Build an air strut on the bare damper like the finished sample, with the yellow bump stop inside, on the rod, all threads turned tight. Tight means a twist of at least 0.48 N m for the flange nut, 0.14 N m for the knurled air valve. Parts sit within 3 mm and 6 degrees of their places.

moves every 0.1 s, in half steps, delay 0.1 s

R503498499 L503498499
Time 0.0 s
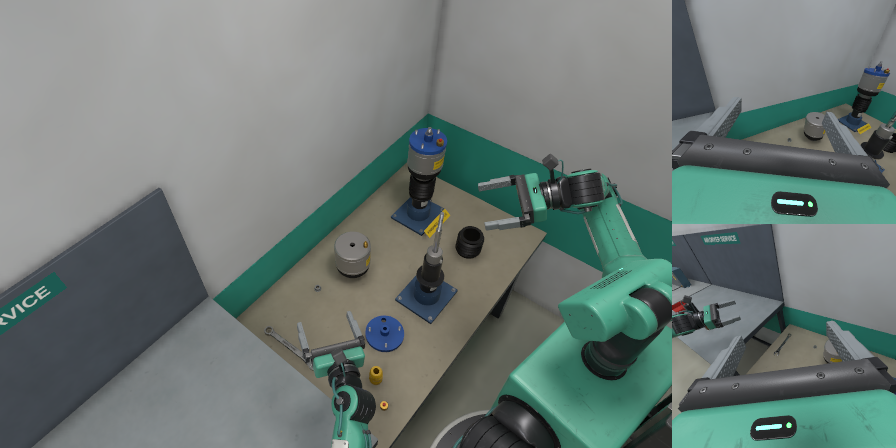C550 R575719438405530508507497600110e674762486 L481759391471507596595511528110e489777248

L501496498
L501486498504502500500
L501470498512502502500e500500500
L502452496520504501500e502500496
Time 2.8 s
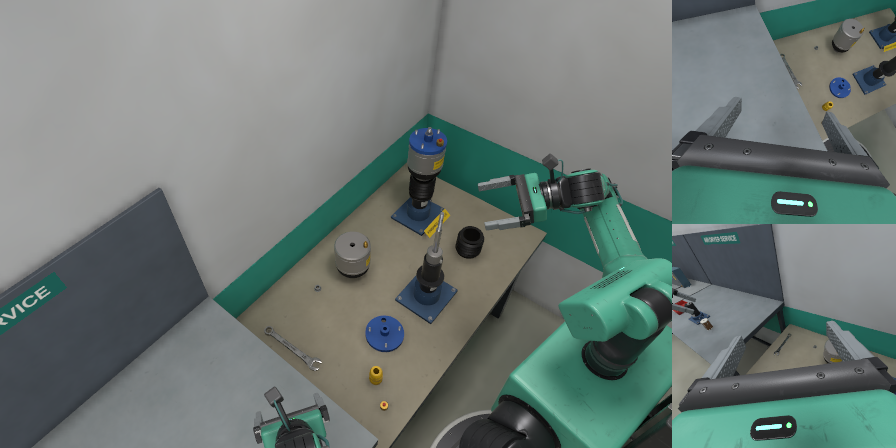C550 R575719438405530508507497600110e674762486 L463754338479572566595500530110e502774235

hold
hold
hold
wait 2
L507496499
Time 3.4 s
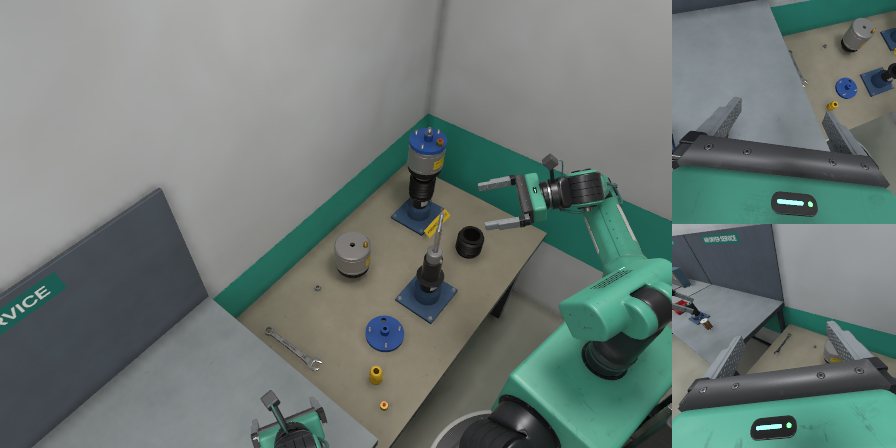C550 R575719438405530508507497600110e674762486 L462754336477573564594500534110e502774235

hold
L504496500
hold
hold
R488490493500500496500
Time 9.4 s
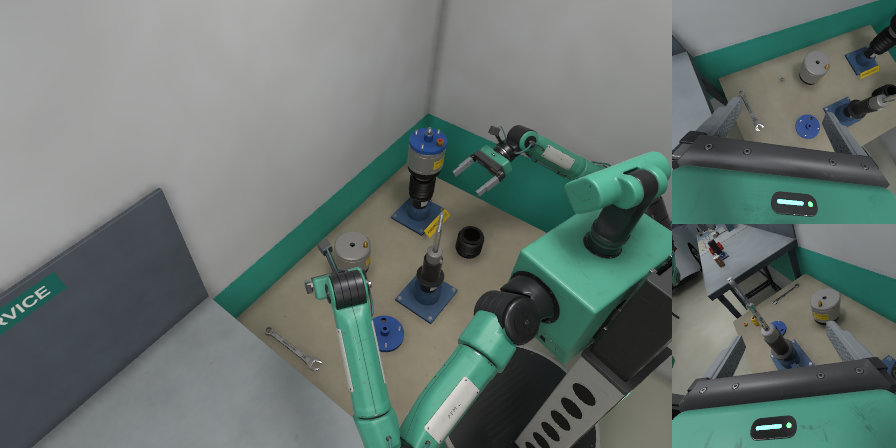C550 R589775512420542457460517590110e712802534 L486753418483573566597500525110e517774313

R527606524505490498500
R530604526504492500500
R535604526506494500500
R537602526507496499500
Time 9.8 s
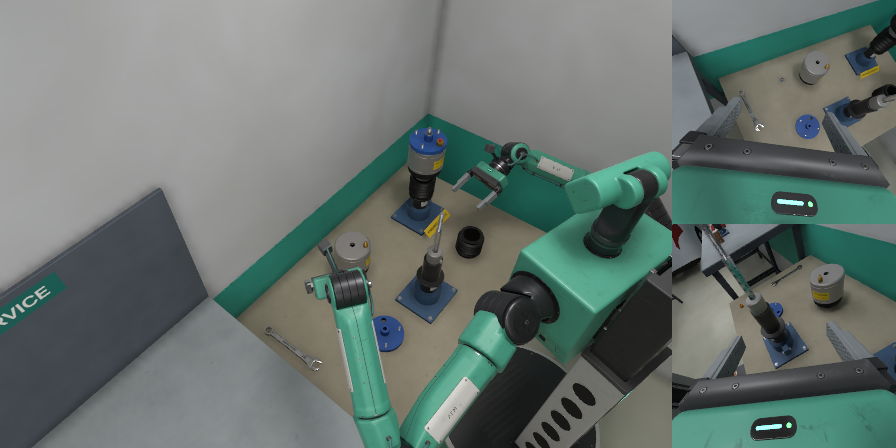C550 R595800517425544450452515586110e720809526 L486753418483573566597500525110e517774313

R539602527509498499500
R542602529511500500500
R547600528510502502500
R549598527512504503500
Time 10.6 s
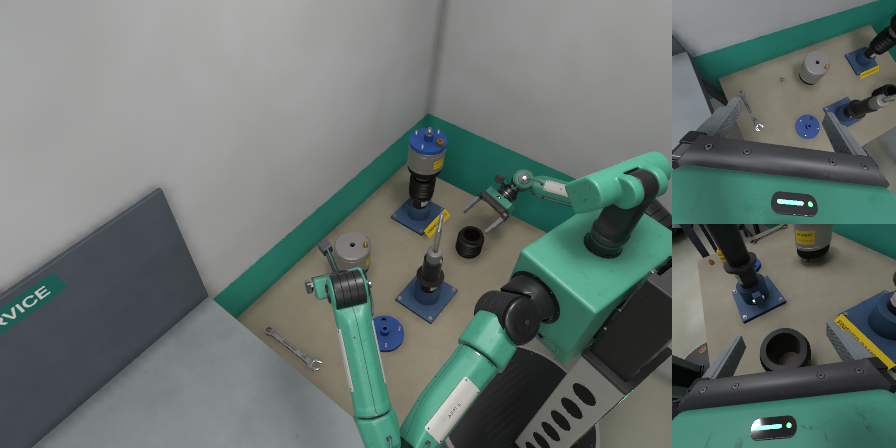C550 R612841528424549458453502588110e737814512 L486753418483573566597500525110e517774313

hold
R501498498502500501500
R501498498
hold
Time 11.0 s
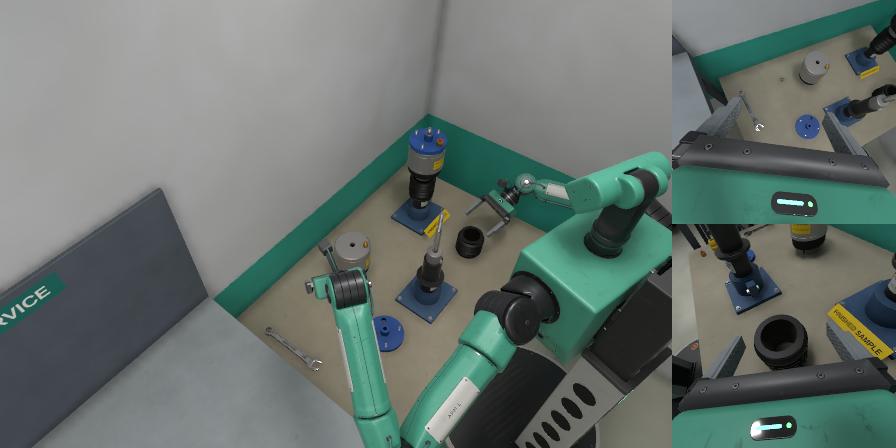C550 R614845529423550460454500589110e739814510 L486753418483573566597500525110e517774313

R501500498
R499510487
R496522474
R487536473
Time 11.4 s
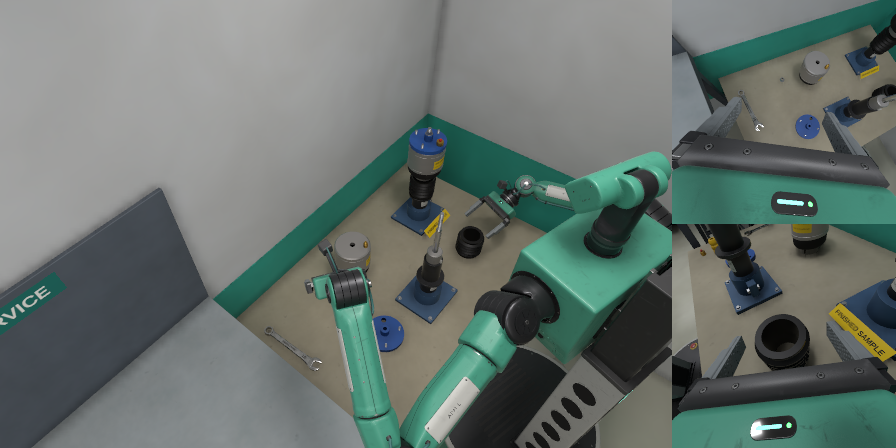C550 R614847528423550460454500589110e739815509 L486753418483573566597500525110e516774313

R481548479
R475554483
R474554485
R477546488
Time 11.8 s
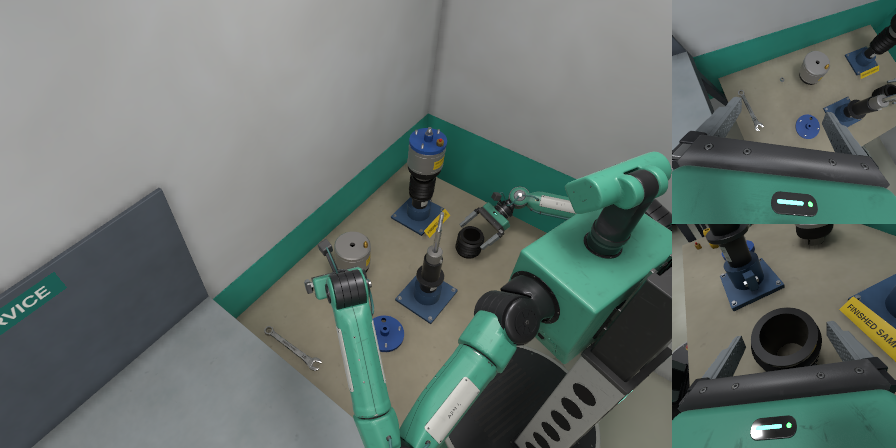C550 R610857523423549460454500589110e736820506 L486753418483573566597500525110e516774313

R484536491
R492518494
hold
hold
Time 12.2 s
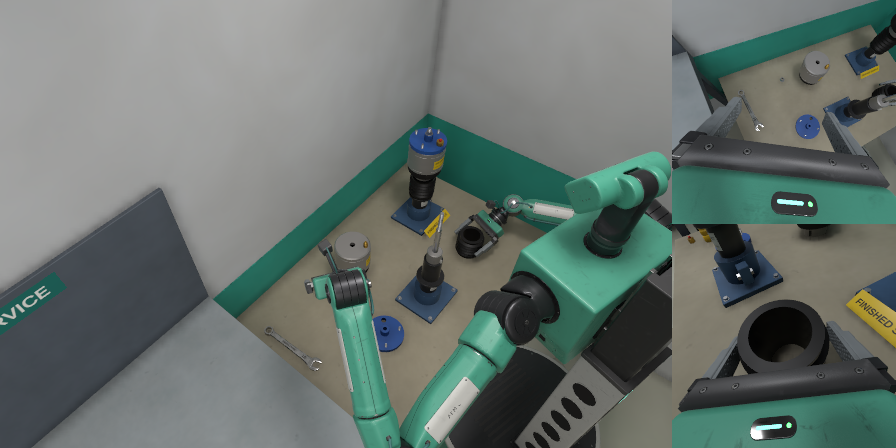C550 R606864522423549460454500589110e731824505 L486753418483573566597500525110e516774313

R502498501500500500481
hold
hold
hold
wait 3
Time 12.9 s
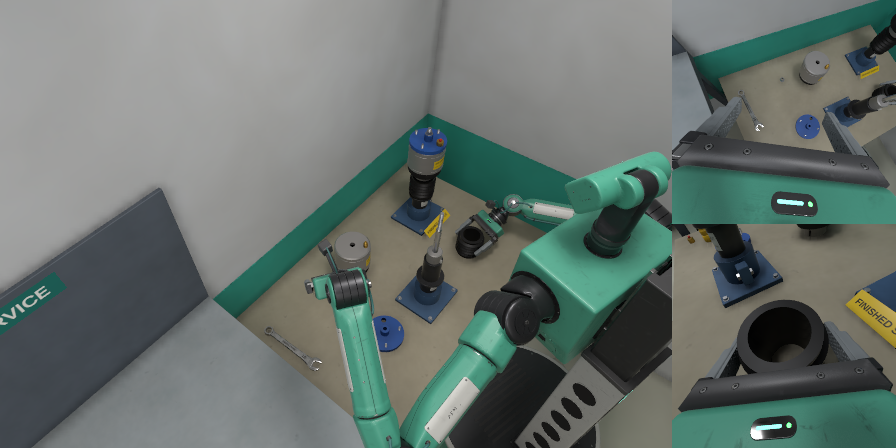C550 R606864522423549460454500589094e731824505 L486753418483573566597500525110e517774313

hold
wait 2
R503472499
R501442498
R494412498
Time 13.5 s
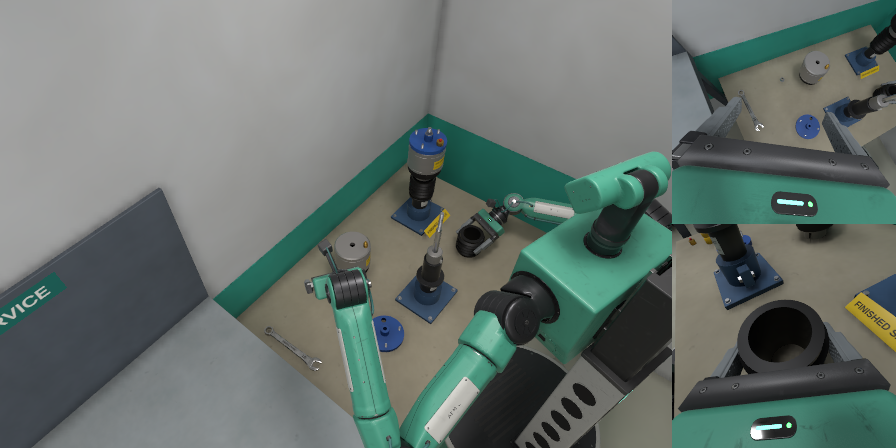C550 R606860522423549460454500589094e732823505 L486753418483573566597500525110e517774313

R485396494e500480526
R478388491500502500500
R473386487
R472386484
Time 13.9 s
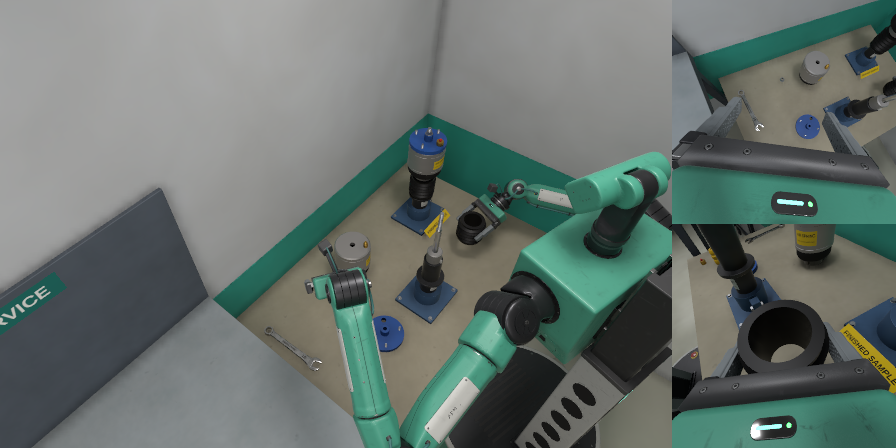C550 R603839521423550461455500589094e732818511 L486753418483573566597500525110e516774313

R470388483
R469390480499502502500
R468390478
R468390473499504502500
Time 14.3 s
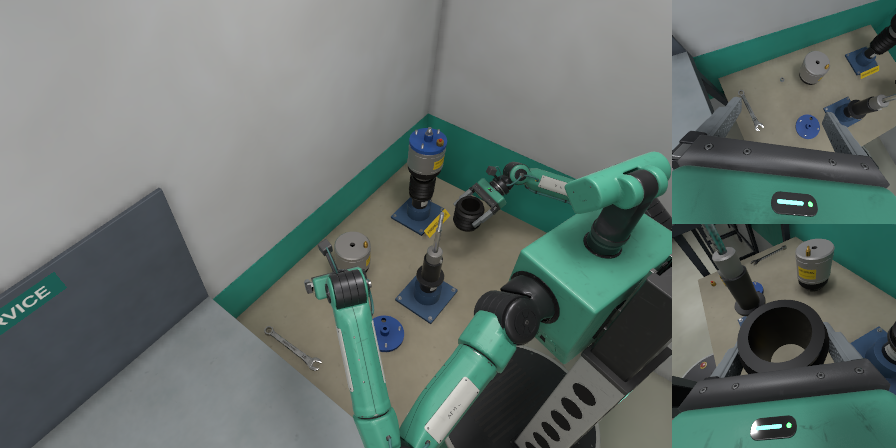C550 R596816517422550462456500590094e727814519 L486753418483573566597500525110e516774313

R466390473
R465392470500504500500
R464392467
R463394465500504500500
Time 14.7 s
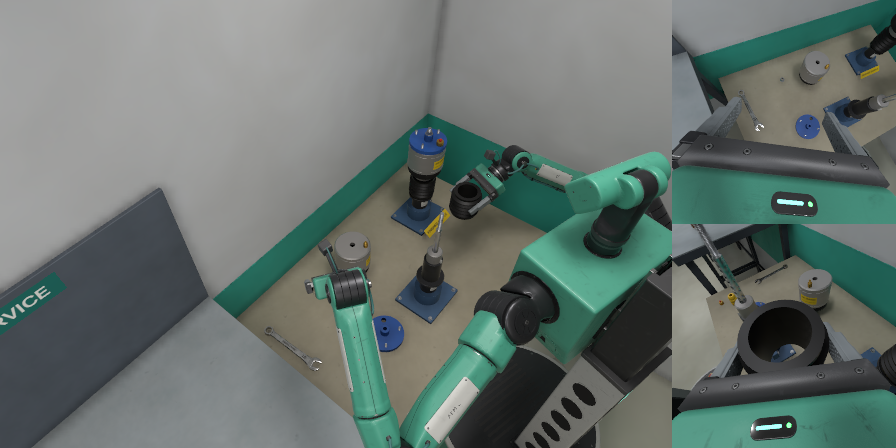C550 R588793512421550464459500591094e715809528 L486753418483573566597500525110e516774313

R462396462500504500500
R461398458499504502500
R461402453499506502500
R459404448500506500500e397452528
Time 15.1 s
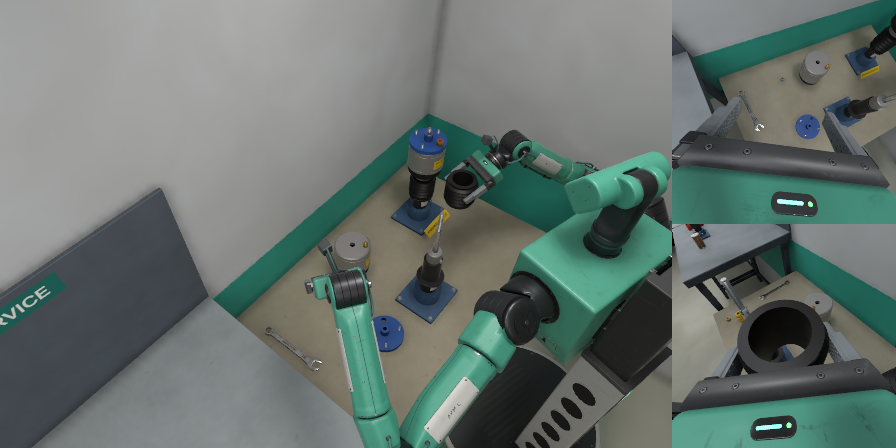C550 R579772504420550466461500592094e697801537 L486753418483573566597500525110e516774313

R456408445502506501500e391448521
R455414438502506501500
R453420432499508502500
R454436424499510502500
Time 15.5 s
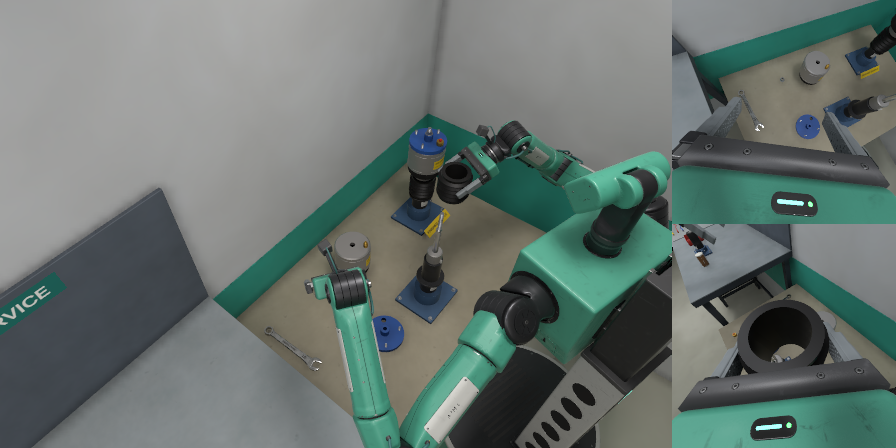C550 R569754492419550471466500594094e675790542 L486753418483573566597500525110e517774313

R455456422499510502500
R467496438500506500500
R481536462500504500500
R495578485
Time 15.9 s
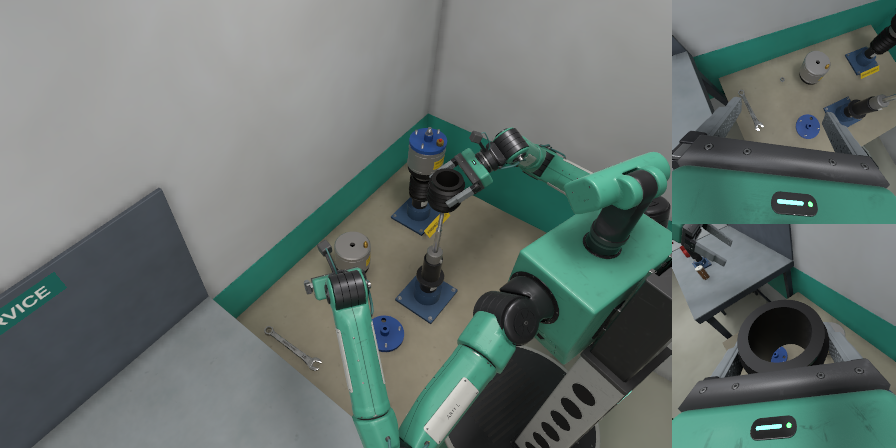C550 R560748478417550475472500596094e656780541 L486754418483573566597500525110e517774313

R502602496
R504614502
R504614500
R503614499
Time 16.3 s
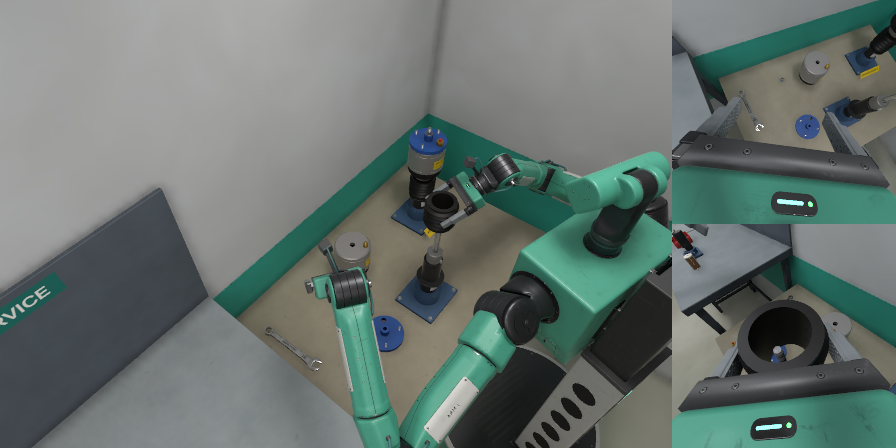C550 R559770477417549476472500596094e662795537 L486753418483573566597500525110e516774313

R502610501
R504592502
R504566502
R503534499
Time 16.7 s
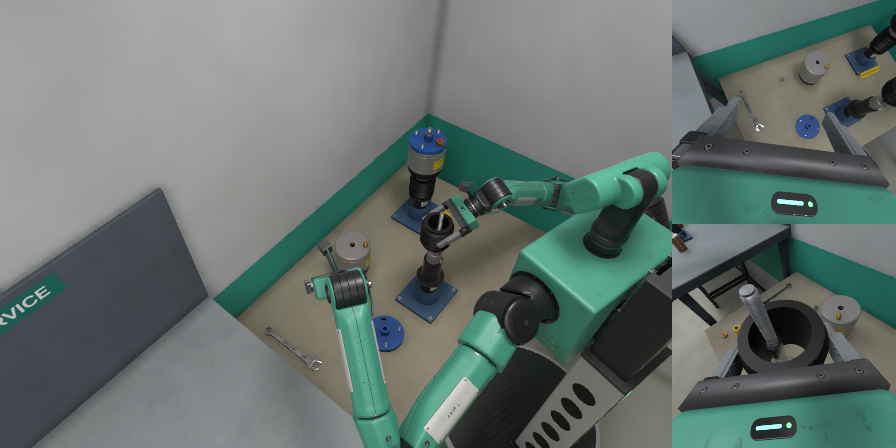C550 R559791477417550476472500596094e674809531 L486753418483573566597500525110e517774313

hold
hold
hold
hold
R506516496
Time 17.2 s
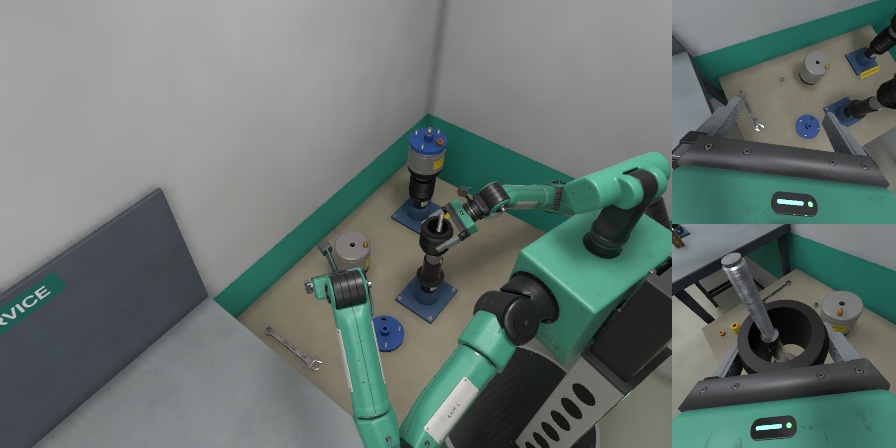C550 R559794477417550476472500596094e676811529 L486753418483573566597500525110e517774313

R506536492502500501500
R506548490
R506550492
R504550495
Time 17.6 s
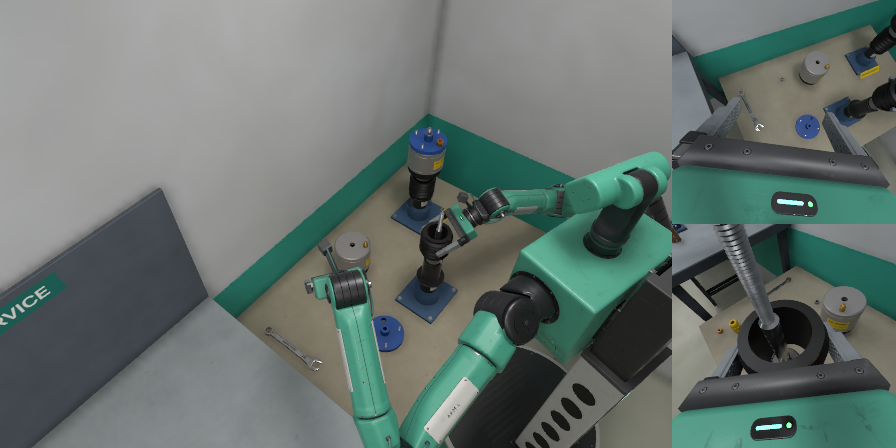C550 R560801475417550476472499596094e679815527 L486753418483573566597500525110e516774313

R503552497
R503560499
R502568501502500501500e529520482
R502574501e532520481
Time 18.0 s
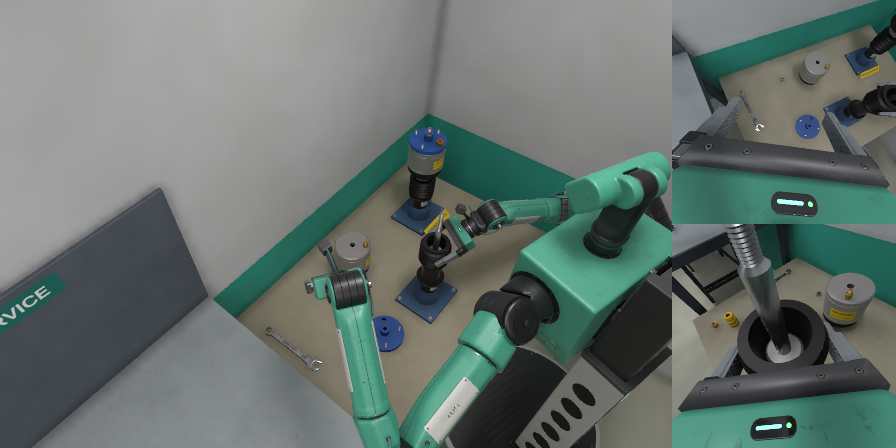C550 R560811474417550476472499596094e684820523 L486753418483573566597500525110e516774313

R504576502e528520479
R504564502e523518481
R502548501e516514487
R502526501e507506494
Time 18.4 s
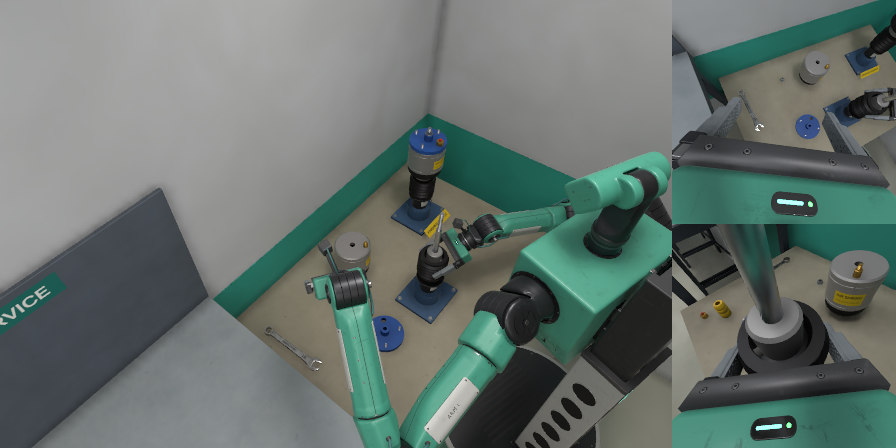C550 R560827474417550476472499596094e690824518 L486753418483573566597500525110e517774313

Re503502499
hold
hold
R502500501500500500516
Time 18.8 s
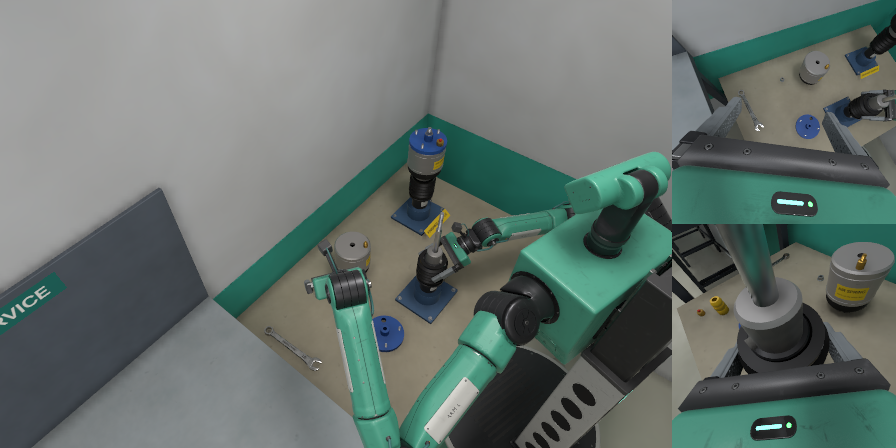C550 R560831474416549476472499596094e691825518 L486753418483573566597500525110e516774313

hold
hold
hold
R514492502 L506508490502502501460
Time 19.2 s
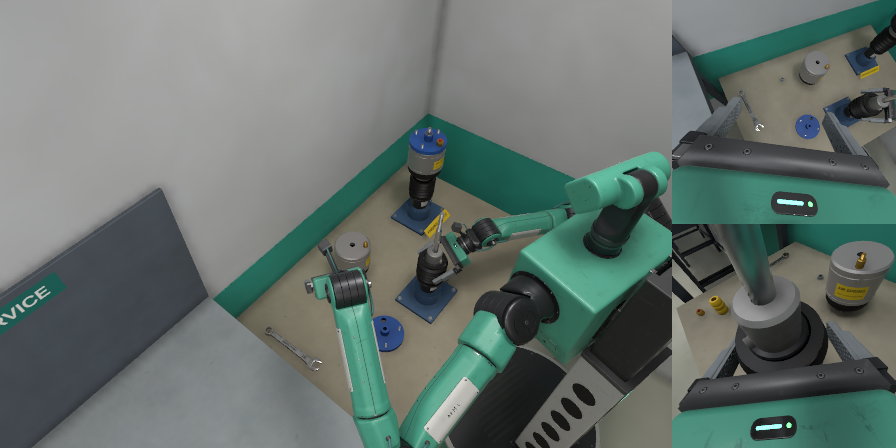C550 R560832475417550476472499596110e691825518 L486753418483573566597500525110e516774313

R536484508 L513526475504508500460
R555474514 L522548459505510498464
R560466517 L530568450508512497500
R558460522501500498500e550462532 L535582448510512498500
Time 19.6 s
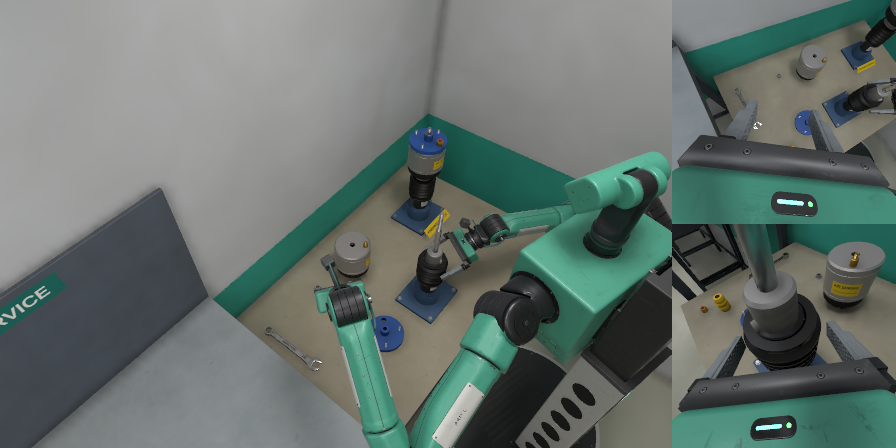C550 R566829476416550476472499596110e697823519 L488759413486572568598499521069e523781310

R554454531500496494500 L534586451509510499500e605580473
R537454546499492487500 L534588456507506499500e607570478
R515458563499488476500 L536590461505504498500
R485466572500484470500 L536592465506502500500
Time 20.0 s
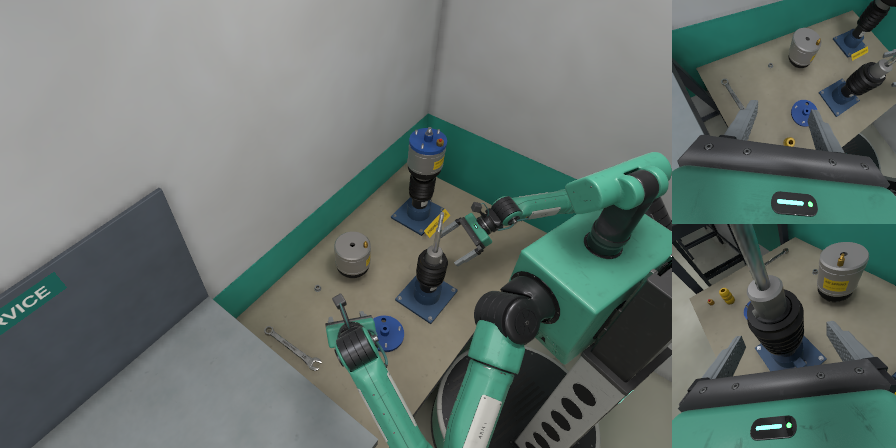C550 R577819484421555473468501595110e705812528 L495780402492566574599496514068e544798304

R461472572503482467500 L535592469506500500500
R441482564507484468500 L536592472506498500500
R425488555510486472500 L539594475506496502500
R415494547510488476500 L539596480504494502500
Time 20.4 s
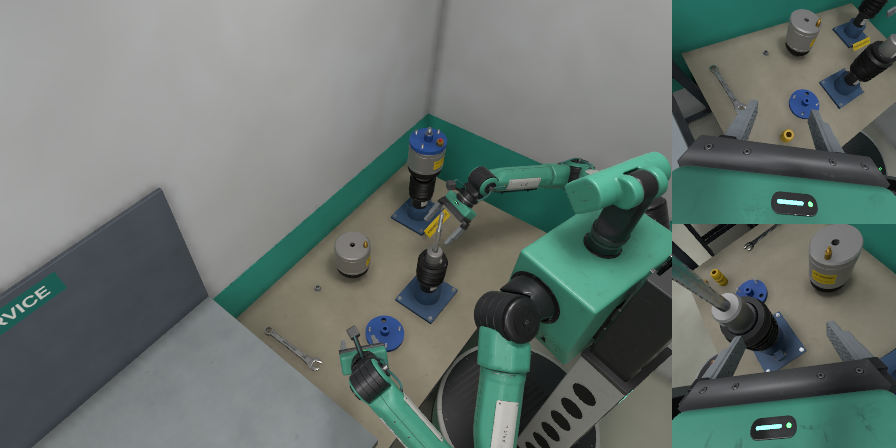C550 R567815499440572467458507591110e691796540 L502800396491562578599496514068e569812305

R409496540513490479500 L537596483504494502500
R404502533513494484500 L536596487504492502500
R402504526514496487500 L535596489504490502500
R402506522515496489500 L535596493503490503500
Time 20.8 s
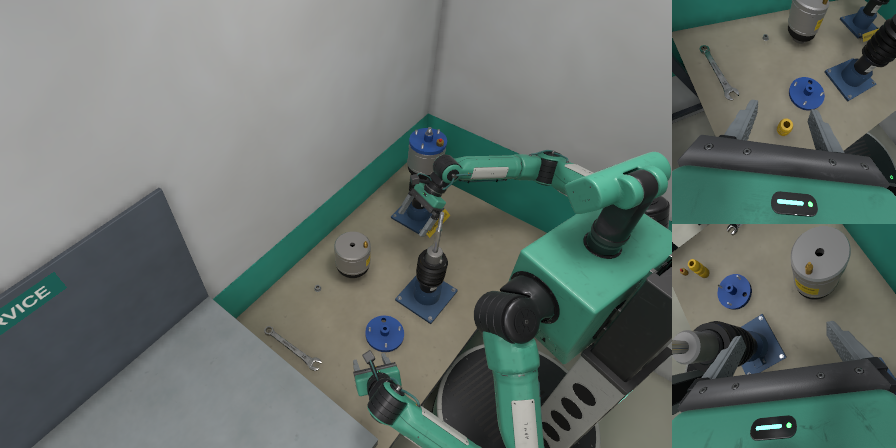C550 R550815507452582468453506588110e665788541 L508818393487560579598497519068e594820311

R399506518514496493500 L536598498503488503500
R411506517512498497500 L533596503503488503500
R429502514510500498500 L532596507503488503500
R457500510 L526586511501488503500
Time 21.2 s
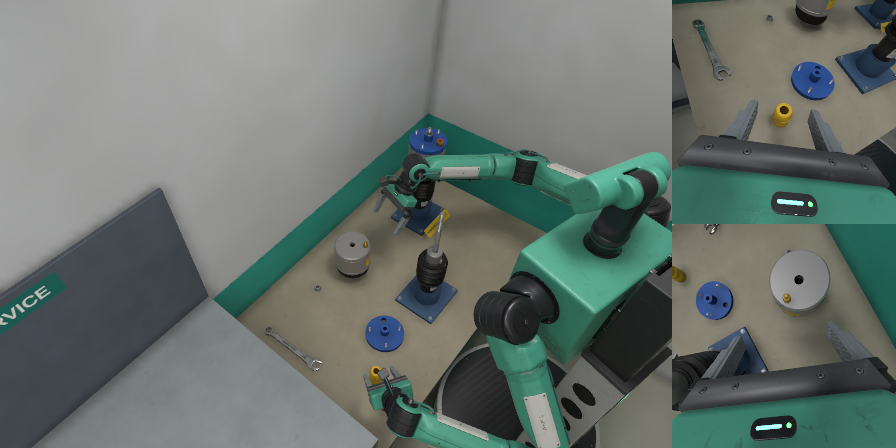C550 R528816511459588475450501587110e643780535 L515842393478557579596499528068e615824321

R481500505 L518566514501490503500
L510540513
L504518506
hold
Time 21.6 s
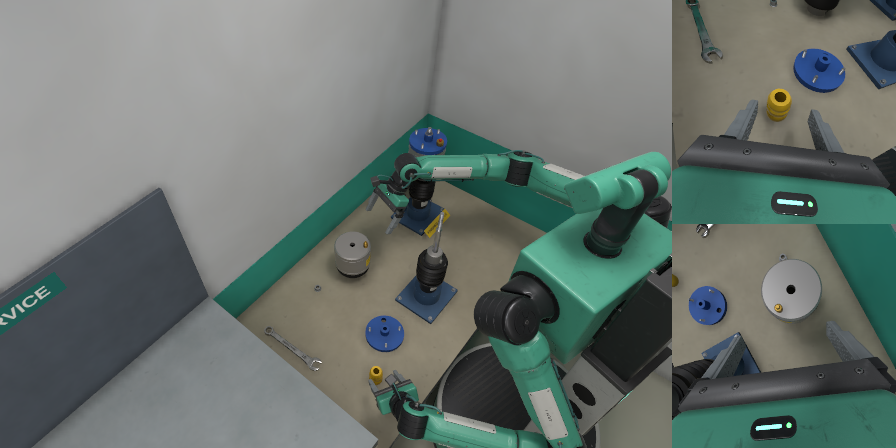C550 R523816512459588476451500587110e637778532 L518854396472556578594500534068e625826330

hold
hold
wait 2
L499498497
hold
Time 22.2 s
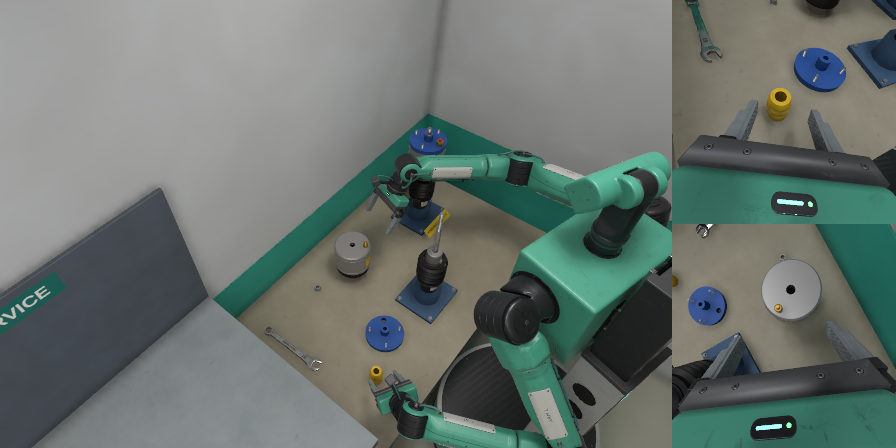C550 R523816512459588476451500587110e637779532 L518855396472556578594500534068e625826331

hold
hold
L491498516
L482504532
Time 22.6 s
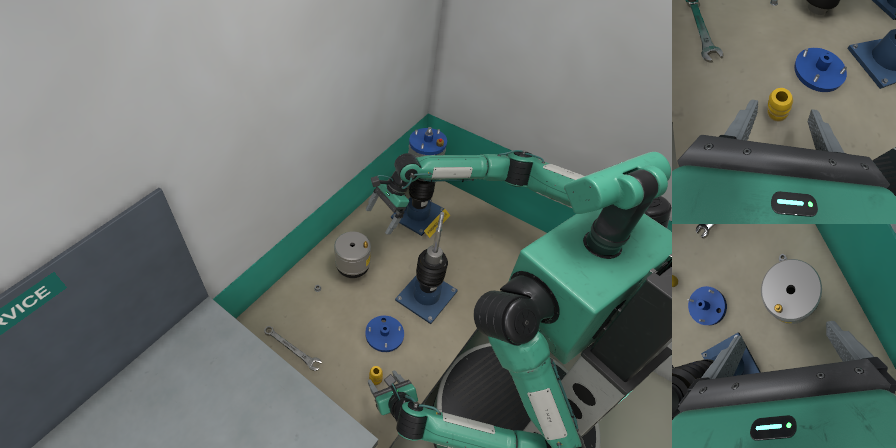C550 R523816512459588477451500587110e637779532 L517855396472556578594500533068e624826330

L479526539
L486548538e483528534
L490552533
L493544527
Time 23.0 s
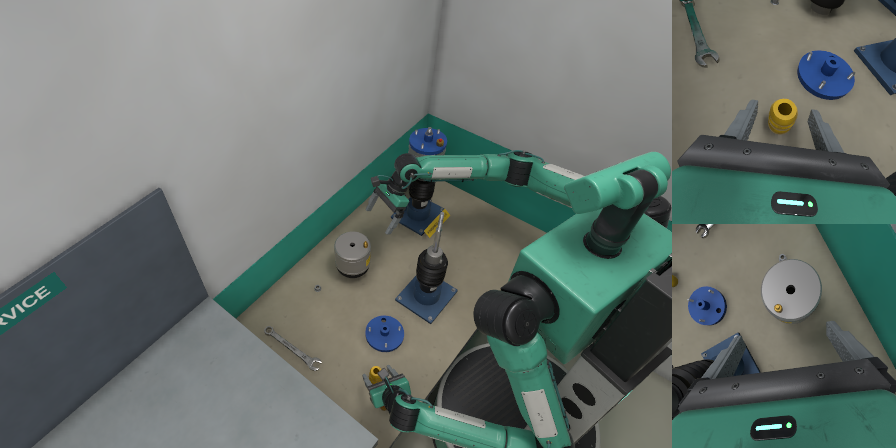C550 R523817512459588477451500587110e637779532 L513860403472556578594500533068e620831334

L497526516
hold
hold
L501498498500500500468
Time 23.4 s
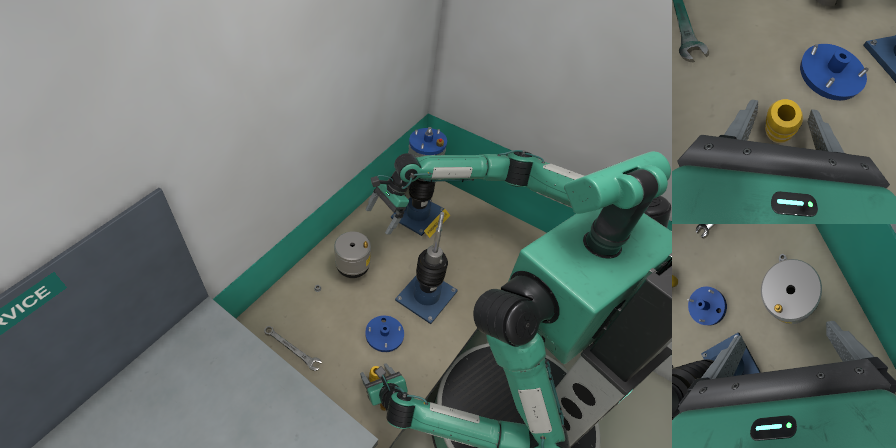C550 R523817512459588477451500587110e637779532 L512866407472556578594500534068e618833338

L501498498
hold
hold
hold
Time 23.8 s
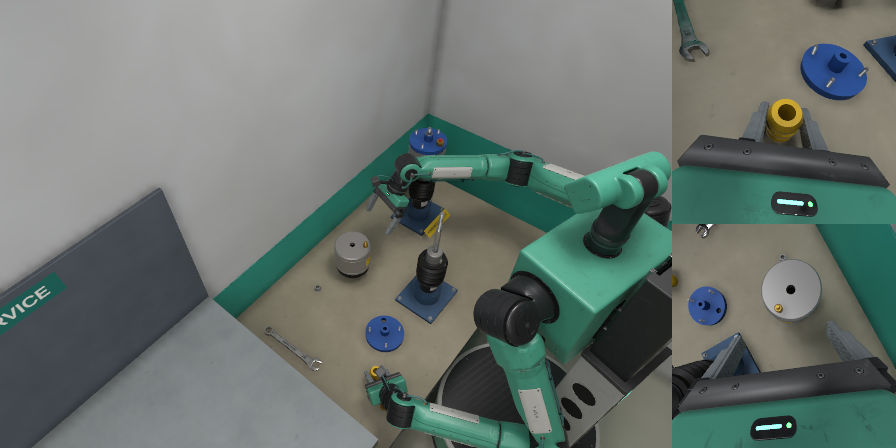C550 R523816512459588477451500587110e637779532 L512866407472556578594500534041e618833338

L502498501500500500495
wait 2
L503496499
L503492499
L501472498
L501448503
L501430524499508502500
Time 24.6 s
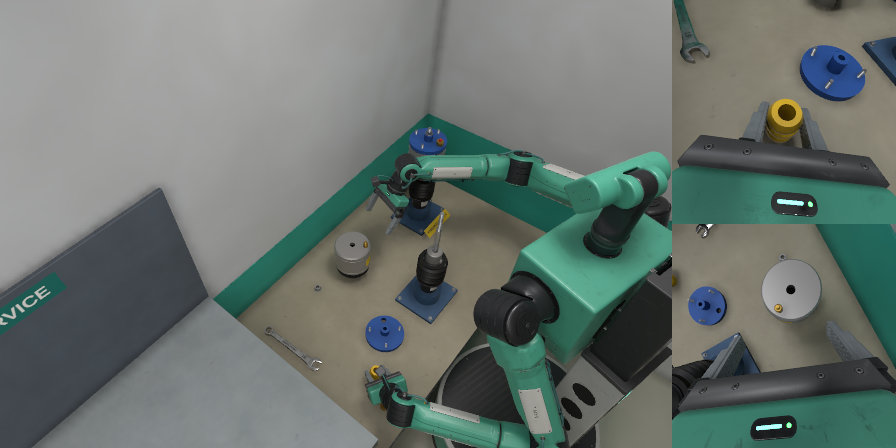C550 R523817512459588476451500587110e637779532 L512864407472556578594500534040e618833337

L501422548500518500500e446514488
L503422566500526500500
L507424577502532501500
L513424582502534501500
